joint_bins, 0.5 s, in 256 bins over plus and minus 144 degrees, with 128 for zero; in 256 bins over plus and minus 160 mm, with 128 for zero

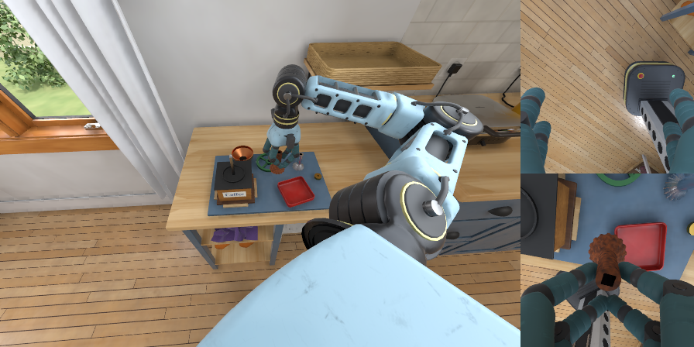R joints 116 99 -107 130 -88 99 -28, 330 -376 983, 0 0 -100, -50 -87 0, 14, tips 18 -14 131, 19 16 131, -19 5 130, -19 -5 130. L joints -56 84 77 128 -79 109 -56, 328 373 1045, 0 0 -100, 0 -100 0, 112, tips 19 66 131, 19 -66 131, -19 -66 131, -19 66 131. Torso joints 681. Base. Head -46 50. Camera 106 -56 1377, 45 -46 -76, -72 -70 0

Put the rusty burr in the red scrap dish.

124 142 120 130 117 121 120 1 128 128 128 128 128 128 128 128 128 128 128 128 128 128 128 128 128 128 128 255 128 128 128 128 128 128 128 128 128 128 128 128 128 128 128 128 128 128
